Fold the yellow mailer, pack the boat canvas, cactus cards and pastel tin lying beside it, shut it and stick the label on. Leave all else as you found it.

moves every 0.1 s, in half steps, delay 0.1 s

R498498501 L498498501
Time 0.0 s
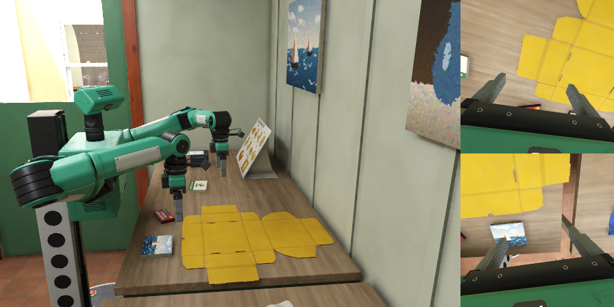C515 R457616508500600500518500402110e383571453 L489618610500600500518500402110e448576693

R498496501 L496496502
R496492502e504494500 L496492502e501496497
R496484502e503486501 L499484503e502488499
R496476502e504480500 L499478503e501480497
R498472501e504474500 L496472502e501474497
R498466501e504468500 L496466502e501468497
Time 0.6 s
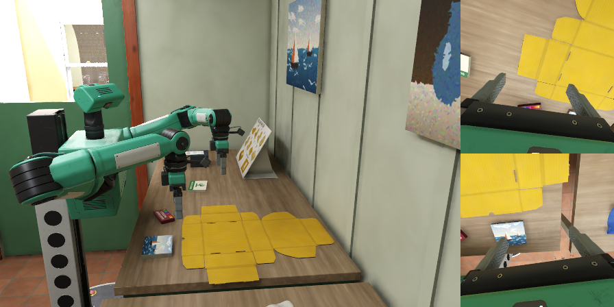C515 R457613508500600500518500402110e382568453 L489616610500600500518500402110e448573693

R496460502e504462500 L496460502e501464497
R497454503e504458500 L499454503e501460497
R499448503e504456500 L499448503e500456496
R498448501e504458500 L498450501e500456496
R496452502e503458501 L496452502e501458497
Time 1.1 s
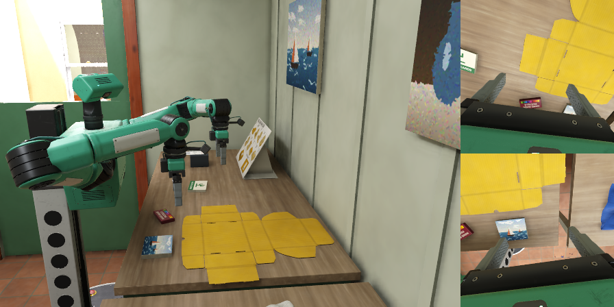C515 R457602508501600500518500402110e383557453 L489604610500600500518500402110e448563693

R496456502e502460499 L496456502e501460497
R496458502e504460498 L496458502e501462497
R496456502e504458500 L498456501e501458497
R496456502e504458500 L498454501e501458497
R498454501e504456500 L499452503e501458497
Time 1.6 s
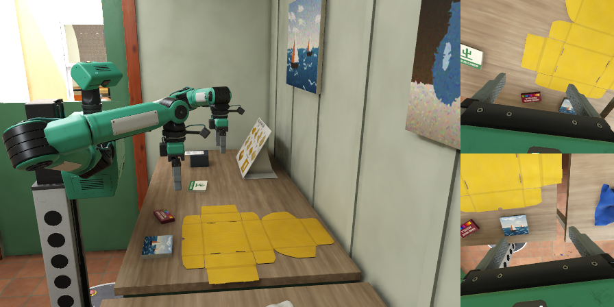C515 R457590508500600500518500402110e383546453 L489593610500600500518500402110e448551693

R498454501e504458500 L497454503e501460497
R496456502e504458500 L497458503e501460497
R496454502e504458500 L496456502e501458497
R496456502e504458500 L496458502e501460497
R497458503e504458500 L498458501e501460497
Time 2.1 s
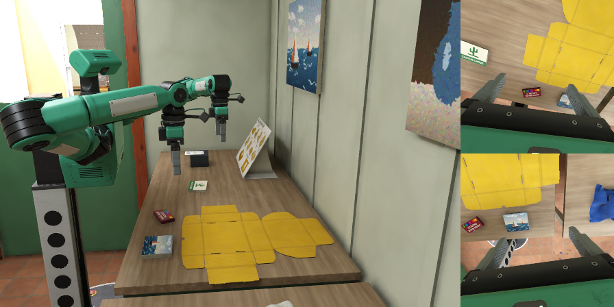C515 R457578508500600500518500402110e383535453 L489581610500600500518500402110e448539693

R497456503e504458500 L498456501e501460497
R498456501e504458500 L496454502e501460497
R496458502e504460498 L496458502e501460497
R496454502e504458500 L497456503e501460497
R496454502e504458500 L499454503e501460497
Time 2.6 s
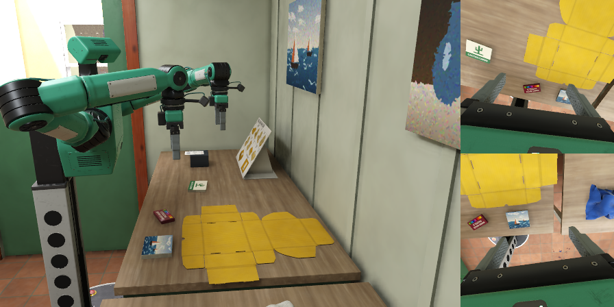C515 R457567508500600500518500402110e383523453 L489570610500600500518500402110e448528693

R496456502e504458500 L497456503e501460497
R496456502e504458500 L496456502e501458497
R498456501e504458500 L496456502e501458497
R498454501e504458500 L498454501e500458496
R496460502e504462500 L496460502e501464497
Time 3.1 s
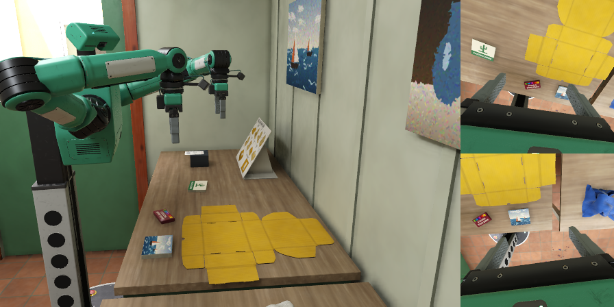C515 R457555508500600500518500402110e382512453 L489558610500600500518500402110e448516693

R496458502e504460500 L496458502e501462497
R497460503e504460500 L497460503e501462497
R497460503e504462500 L497460503e501462497
R496458502e504464500 L496460502e501464497
R496458502e504464498 L498460501e503464497
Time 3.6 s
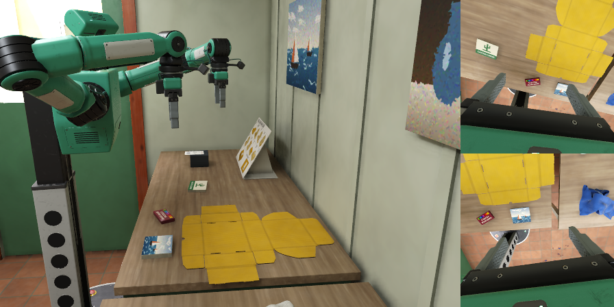C515 R457545508500600500518500402110e383501453 L489547610500600500518500402110e448506693

R496456502e504460500 L498456501e503462497
R496456502e504458500 L496456502e501460497
R496456502e504458500 L497456503e501460497
R496458502e504458500 L497458503e501460497
R496456502e504458500 L496456502e501458497
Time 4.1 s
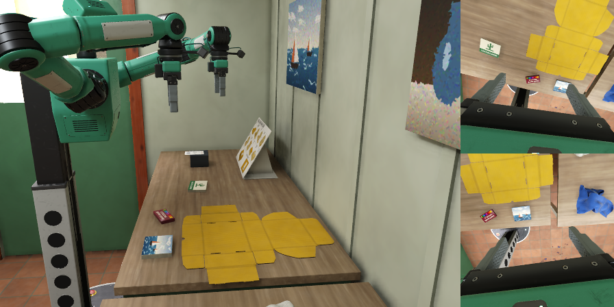C515 R457534508500600500518500402110e382490453 L489536610500600500518500402110e448495693

R496456502e504460500 L496456502e501460497
R496456502e504458500 L496454502e501460497
R497456503e504458500 L496456502e501460497
R497460503e504460500 L497460503e501462497
R496466502e504464498 L497466503e501466497
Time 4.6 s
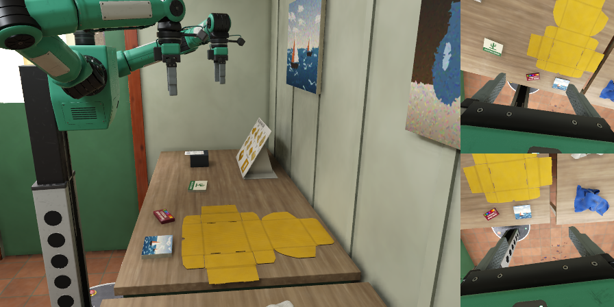C515 R457523508500600500518500402110e382479453 L489525609500600500518500402110e448484693

R496472502e504468498 L497474503e504470498
R496478502e506478498 L496480502e504480498
R496486502e504488498 L496486502e503490497
Le500494496
hold
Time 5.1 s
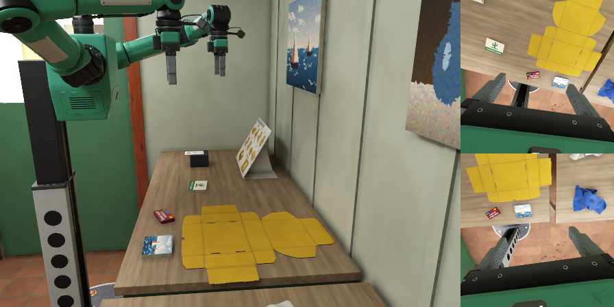C515 R457517508500600500518500402110e382471453 L489519610500600500518500402110e449477694

hold
hold
E501500
E517499
E545497
E578494
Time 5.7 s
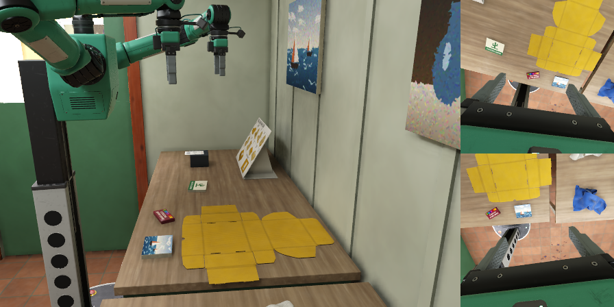C515 R457516508500600500518500402110e382471453 L489519610500600500518500402110e448476693

E601492
R497496503 E604492
E587494
E555496
hold
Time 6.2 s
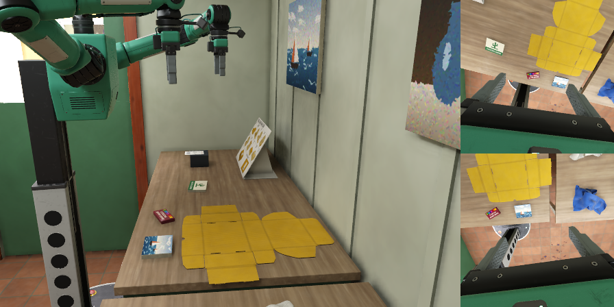C515 R457516508500600500518500402110e382471453 L489519610500600500518500402110e448476693

hold
hold
hold
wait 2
B500499499
B503491495
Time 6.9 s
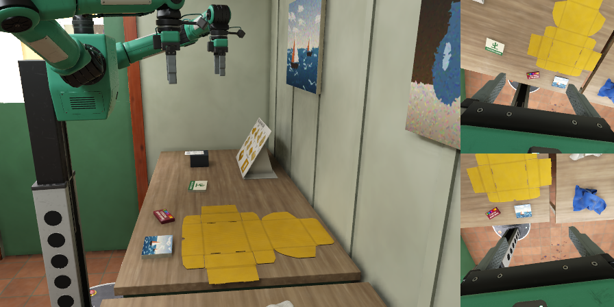C515 R457516508500600500518500402110e382471453 L489519610500600500518500402110e448476693

B506477487
B509463480
B511455475
B512454474
B510460477
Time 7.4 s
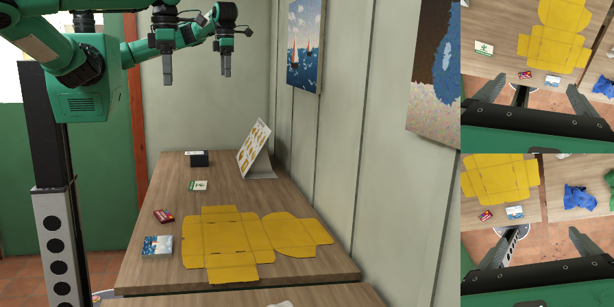C515 R458516485500600500511500401110e380471438 L496519585500600500511500401110e459476674

B508470483
B504486492
hold
hold
hold
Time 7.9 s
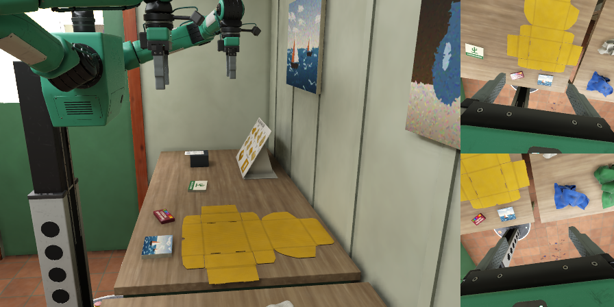C515 R457516472501600500507500400110e377471425 L499518571500600500507500400110e467476659

hold
hold
hold
hold
hold
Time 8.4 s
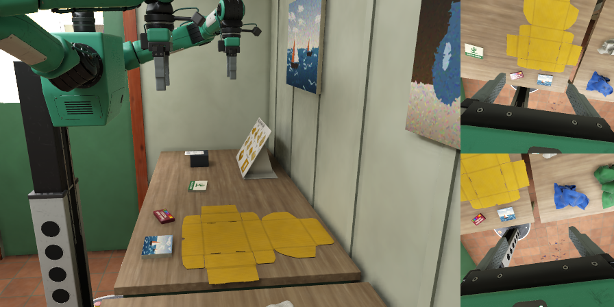C515 R458517470500600500507500400110e377471425 L500519568499600500507500400110e468476657

hold
hold
L496500496
L495504490498498502500
L491508487492498505500
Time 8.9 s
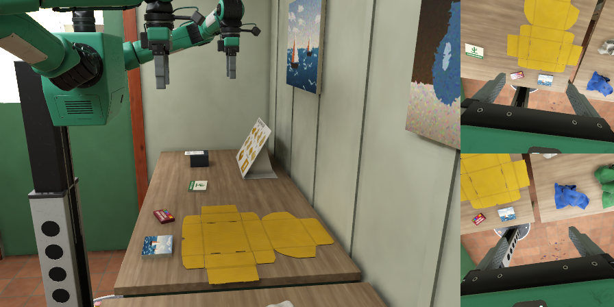C515 R457516472500600500507500400110e377471425 L499519570499600500508500400110e468476657

L487512485485496507500e504512502
L484518479481494511500e504514504
L478520468479492514500e506524500
L473522458475490518500e508532501
L470522450470486522500e508536507
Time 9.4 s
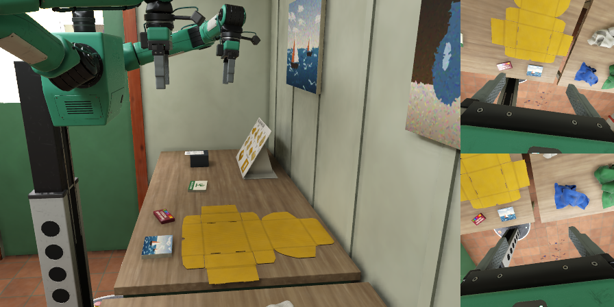C515 R457516472500600500507500400110e377471425 L496524563490598484514486402110e469480658

L466520443466482527500e507540511
L464514441461478531500e510546507
L467508439461474535500e507550511
L469500437459470541500e507556509
L473494436456466547500e505560512
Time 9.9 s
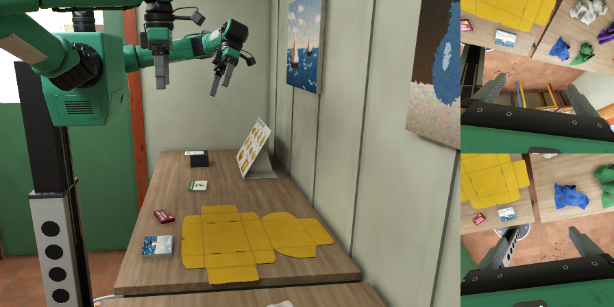C515 R457516472500600500507500400110e377471425 L487528546471582450540463416110e471490661

L479486436456462551500e503562514
L491478441457458557500e501564514
L504474448459452563500e499574514
L522476456461448569500e497574514
L539480467462446575500e493574515
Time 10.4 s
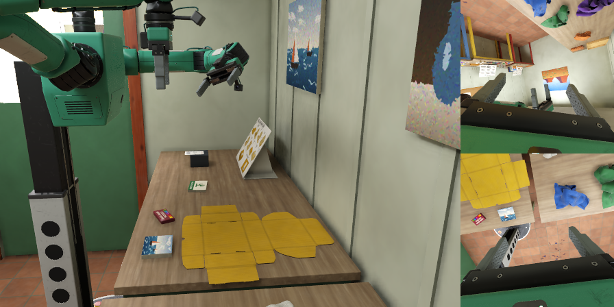C515 R457516472500600500507500400110e377471425 L486523530467538414585472455110e471506665

L554490480466446580500e489584515
L571504493467442586500e485584517
L584526508471440590500e483582513
L590552523477438592500
L587578537481438595500
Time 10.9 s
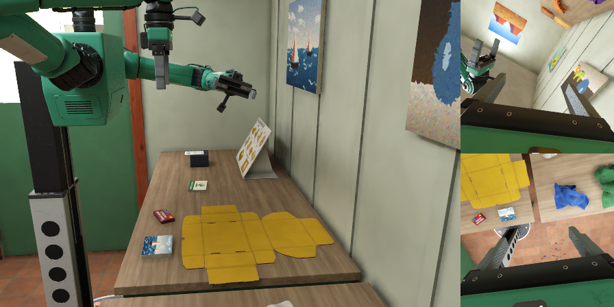C515 R457516472500600500507500400110e377471425 L504526527506498400591540505110e468526669

L582608551482438597500
L569640562488438599500e465584513
L549666572494438602500e463576513
L524682578498438600500e463570511
L521686588505434597500e470560502
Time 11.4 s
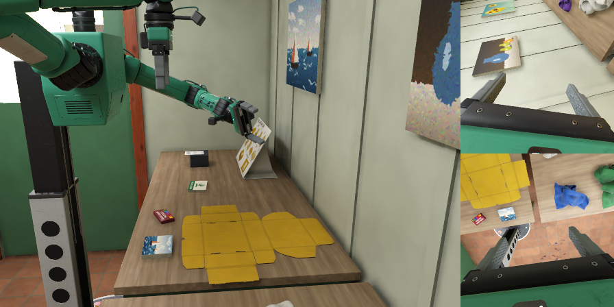C515 R457516472500600500507500400110e377471425 L522561542555519419512595530110e460547673

L542682602511428593500e483540487
L551676612515424591500e494524471
L534658611515424591500e499520464
L510626599501418586500e493530461
L500586578485412569500e483544463
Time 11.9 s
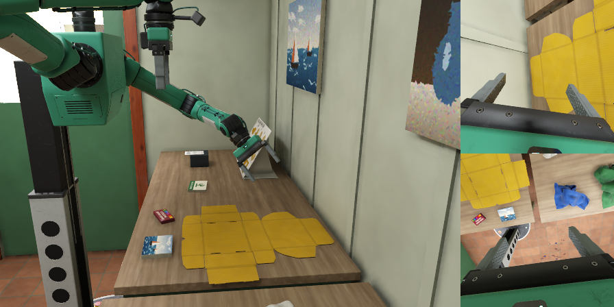C515 R457516472500600500507500400110e377471425 L531607568554576464422561512110e455558670

L498552558478412550500e474548468
L496542550477416540500e472548468
L492544548479420536500e472544472
L486546547481424535500e472540474
L478548546483426533500e472538476
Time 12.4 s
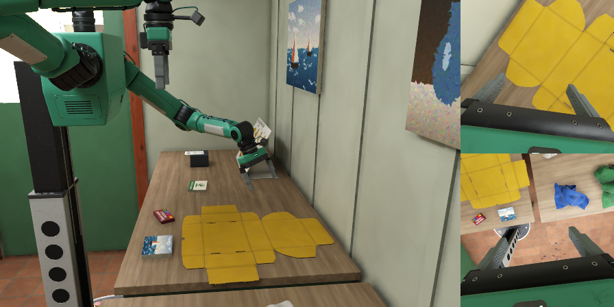C515 R457516472500600500507500400110e377471425 L530623583536592482423517438110e448570663

L473548544488432531500e472534478
L469546542492436529500e474532478
L467542538494442528500e478528478
L465542533494446526500e477524482
L468538530496454524500e481520483
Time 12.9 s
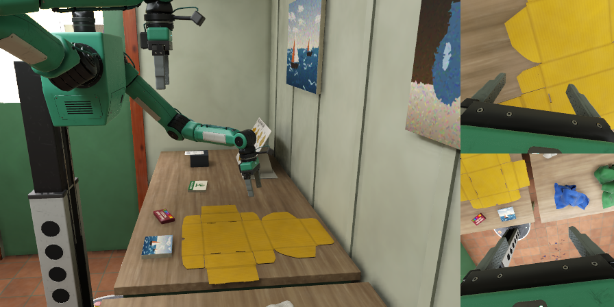C515 R457516472500600500507500400110e377471425 L523636594517598489471494405110e440579658

L468532526498460520500e483516485
L470528522499466518500e485514487
L475522518499472514500e489512489
L481516515499478512500
L485510511499486508500
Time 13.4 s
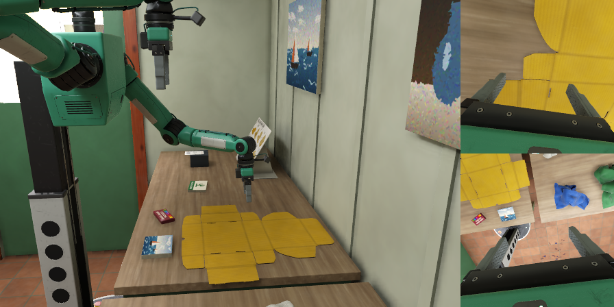C515 R457516472500600500507500400110e377471425 L516644599504599490505490401110e435584655

L489506507500492504500
L494502504
hold
L498498502500500500500
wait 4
L496496502
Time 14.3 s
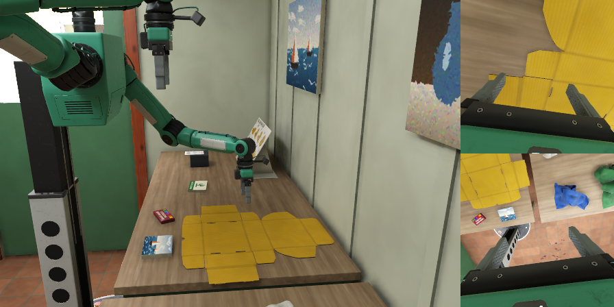C515 R457516472500600500507500400110e377471425 L514645600501600490511490401110e434585655

hold
hold
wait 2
R500502506504502500500
R505506514510504499500
R512512523518508499500e513516493
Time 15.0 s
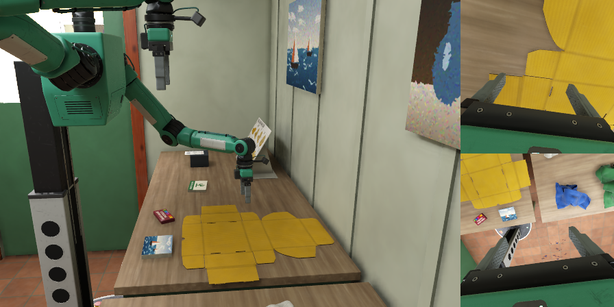C515 R458517472500600502506502400110e377472425 L514645600501600490511490401110e434585655

R520518532526512500500e517520491
R525524540534516501500e519530489
R532526551542522503500e525538488
R542524557548526504500e531548486
R549522562556532506500e535558487
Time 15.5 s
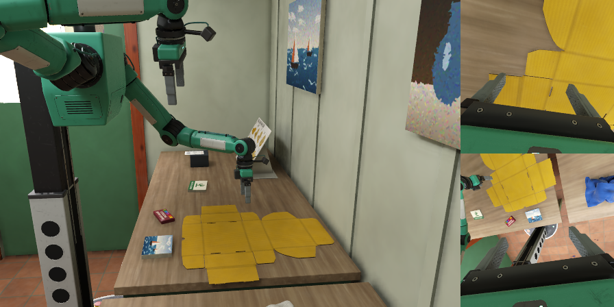C515 R465523482501595531492531405110e381478423 L514645600501600490511490401110e434585655

R559520565561538511500e537566487
R569518564567546515500
R582516560571552522500
R590516551574556530500
R603524540577562538500
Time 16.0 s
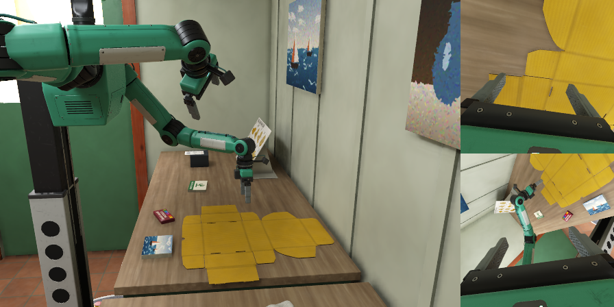C515 R485528498513562577452572450110e390495419 L514645600501600490511490401110e434585655

R614536525577568544500
R624554510580572556500e541604511
R627578494583572567500e543610519
R626606484582572575500e542614527
R616646477582574585500e537616535
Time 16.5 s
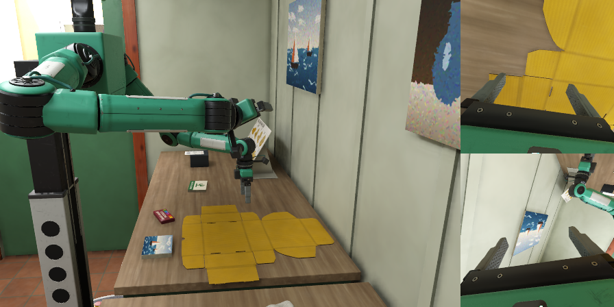C515 R517543501549514586417539540110e401521421 L514645600501600490511490401110e434585655

R600686478581574593500e537618545
R573722484577572596500e534616553
R540756499572572602500e531616563
R513768515574574608500
R496748526580576608500
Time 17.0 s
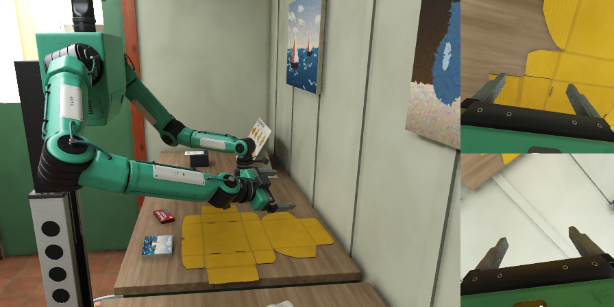C515 R538600497583525551475436573110e410551433 L514645600501600490511490401110e434585655

R487706533580578603500
R486654531571578592500
R490604523560576579500e542536553
R495560512549572568500e547516540 L498498500
R498534502540570559500e548504532
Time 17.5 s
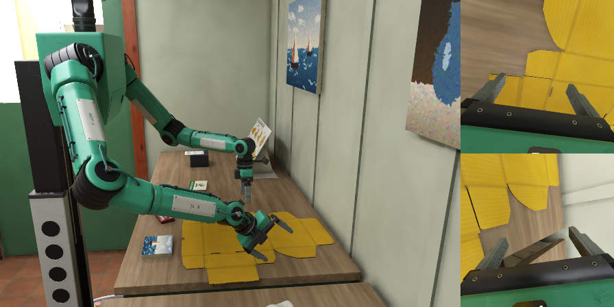C515 R536644503570567526569428501110e419570450 L514645600501600490511490401110e434585655

R496524506536570555500e546502530
R489516509530568550500e546500530
R483510515526564548500e542498529
R481504515523562546500e540496529
R479500518519558544500e540496529
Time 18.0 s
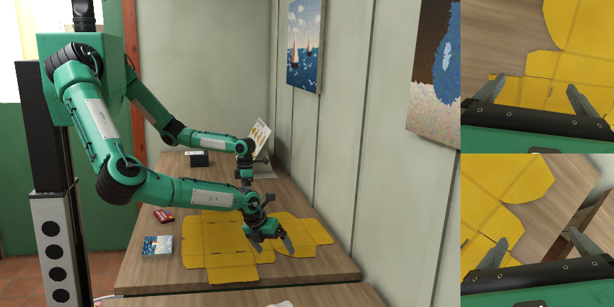C515 R534650505543589514573474436110e430570457 L514645600501600490511490401110e434585655

R477494518513554539500e536496527
R476490520509550537500e534496527
R476488520507546535500e532496527
R478486520506540531500e528496524
R479486518504534526500e525494520
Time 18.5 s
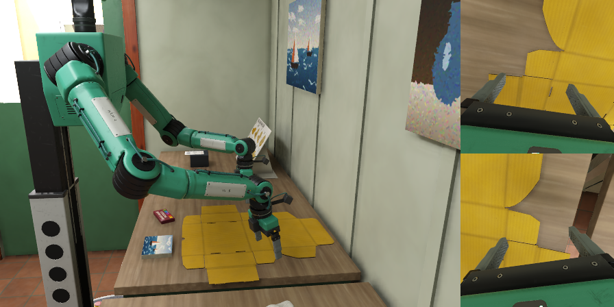C515 R528649510516598510538503408110e438569463 L514645600501600490511490401110e434585655

R481486515502528522500e521494518
R483486513501524518500e519496517
R487486511499520514500e517498515
R489490507499514512500e513498513
R492492505499510508500
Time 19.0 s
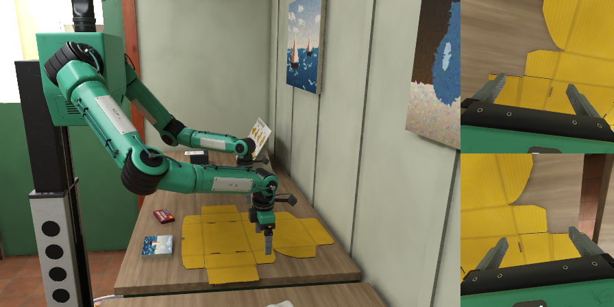C515 R524646513501600509514509401110e443567466 L514645600501600490511490401110e434585655

hold
hold
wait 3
R496494502
hold
hold
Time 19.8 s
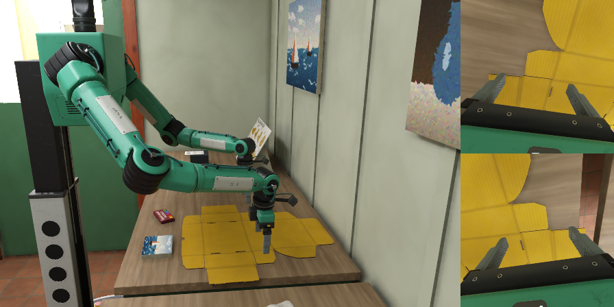C515 R524645513499600509511509401110e443567467 L514645600501600490511490401110e434585655

R498498502
hold
R498500502500500500460 L498500502500500500460
R498516502500500500460 L498518502500500500460
R498538504500500500460 L498538502500500500460
R498552504500500500464 L498550502500500500468
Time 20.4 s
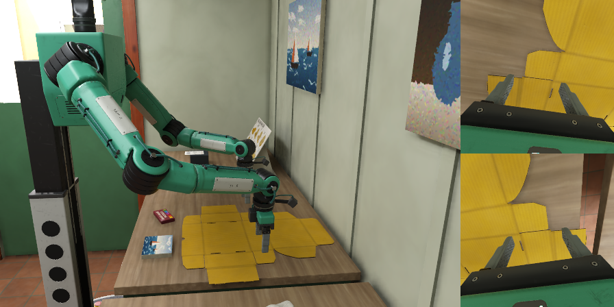C515 R524648513499600509511510401076e443568467 L514648600501600490511490401071e434585654

R498548502 L498548502
R496530502500500500500 L498532504
R496510502
L498498502
hold
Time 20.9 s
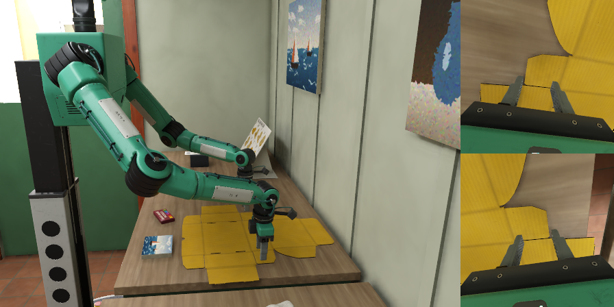C515 R524656513498600510511510401051e443571472 L514656600501600490511490401050e433586651

R500498502
R502510502 L500506502
R504522502 L500516502
R504530502 L500522502
R504528502 L502522502
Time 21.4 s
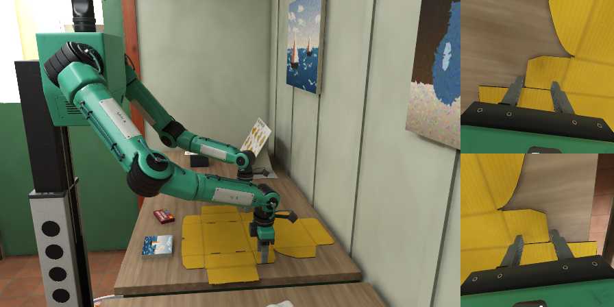C515 R524660513499600510511510401051e444572474 L514659600501600490511490401050e434586651

R502516502 L502520504
R500508502 L502520504
L502514502
hold
hold
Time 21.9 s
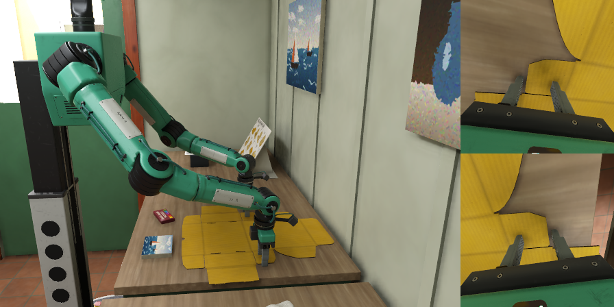C515 R525662513499600509511509401050e445573477 L515663601501600491511491401050e435585648

R499504514 L503504488
R496500526 L504502478
R496488526 L504490476
R497474518 L501476484
R496458522 L499458482
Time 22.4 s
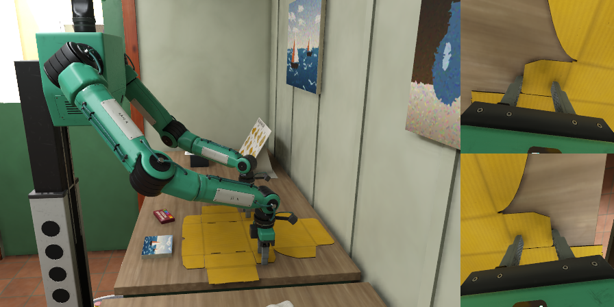C515 R525661515499600508510508401052e445573477 L516663599500600492511492401052e435585646

R494456524 L495456482
R496498504508498501500 L494498500492500497500
R497544484510498501500e503508516 L494544520
R496544496e505508518 L497542508494500500500
R497508518 L501506484496500500500
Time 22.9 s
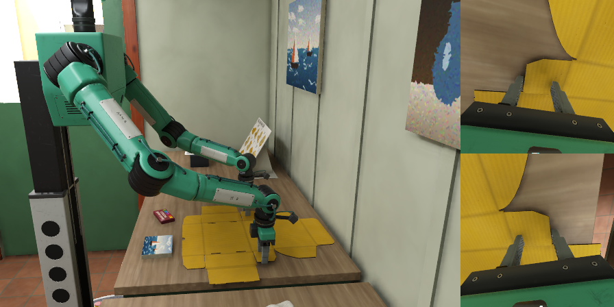C515 R525662514498599511511511401051e445572476 L515663600501599490511490401050e434586648

R496470530506500500500 L500472474492500497500
R496444528512500501500 L500446476488500497500
R495432542520500502500 L501430462480502496500
R492436554528500502500 L502432448472502496500
R491446562534500505500 L503448438466500497500
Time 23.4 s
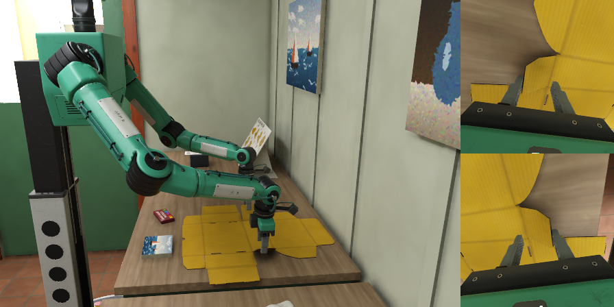C515 R524651520498598520510520403051e444571473 L516652594502598481510481402050e434586649

R491456563534500505500 L505460436464500497500
R491472567534500503500 L505474434466500495500
R489488567534500503500 L505488436466500495500
R489506559530500502500 L502506446470500496500
R492522548524500502500 L501522456474500496500
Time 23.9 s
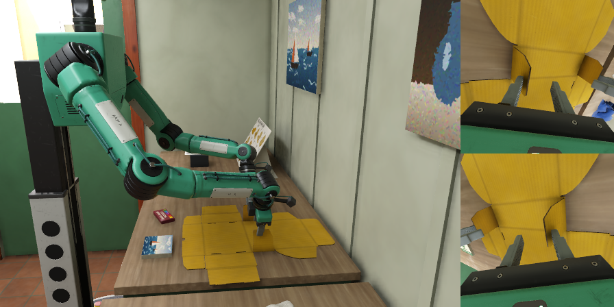C515 R522644537495587549509549413051e441574474 L518645577505588452510452413050e431588645

R493536534518500501500 L500538472482500499500
R496544522512500501500 L501544482488500499500
R497544514 L501542490
R497538508 L498538496
R496522502 L498524502
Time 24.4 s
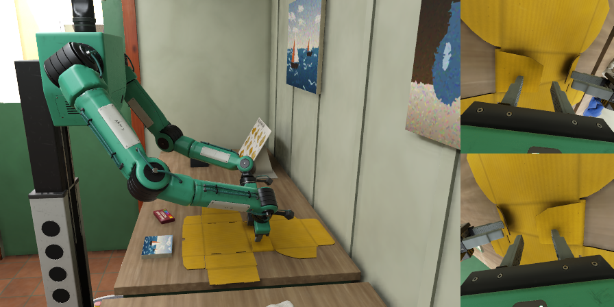C515 R522655544494581559509559420050e441580483 L519656570506581442509442419050e432588638

R498508502 L498508504
hold
R498502500498500502500 L498502504
R496488498490500501500 L497490508510498501500
R499474490480500498500e508482477 L495476514520500502500e509494515
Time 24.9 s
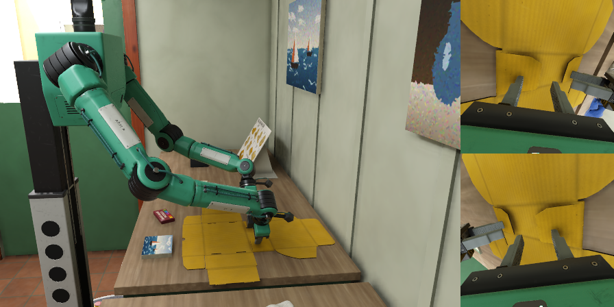C515 R522656544494581558509558419050e442580485 L519657570506582443509442419050e432587637

R500464478472500496500e513472467 L494464524528500504500
R501462466466500495500 L493462536534500505500
R502468452462498495500 L492466550536500503500
R498474444462498495500 L483474559536500503500
R460488447466500497500 L450488548534500505500
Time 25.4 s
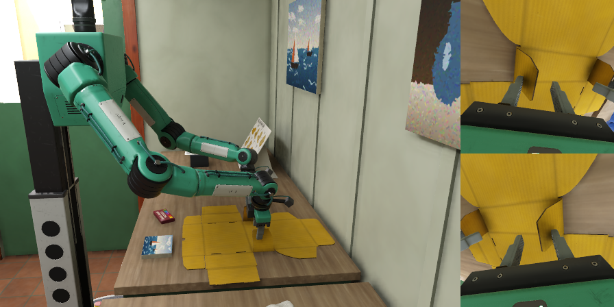C515 R523648534497595532511532406051e444574476 L517649579504595468510468406050e434586642

R419500456472500498500 L411502529530500504500
R397510458480500498500 L390512520520500504500
R399514456488500499500 L390516522512500501500
R403520456 L392522526
R405522457498500500500 L396524526504500502500e430528549
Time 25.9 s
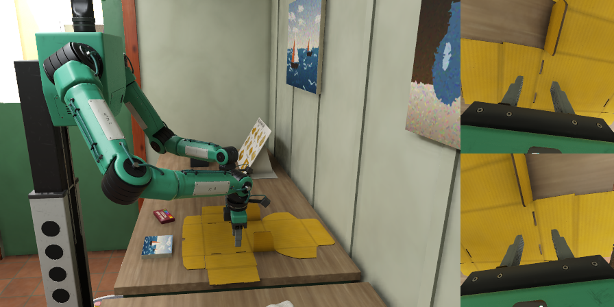C515 R501650522499599513511513401051e433571461 L494651587502599488511488401050e422593652

R405522457498500500500 L396524526
R405522455496500502500e446478448 L396524526502502502500
R403522454 L396524526502502502500
R409520457498500500500 L402522524504500500500
R444510476 L439512515
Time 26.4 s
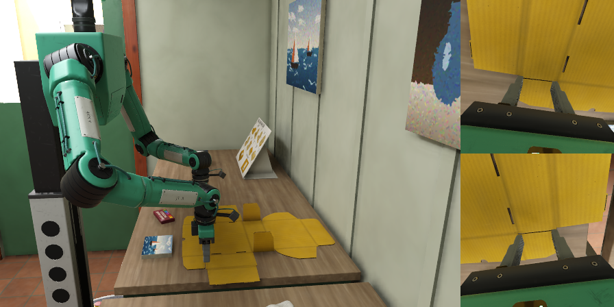C515 R476657509499599510511510401051e416566446 L466657594501600490511490401050e402600665

R481502492
hold
hold
hold
hold
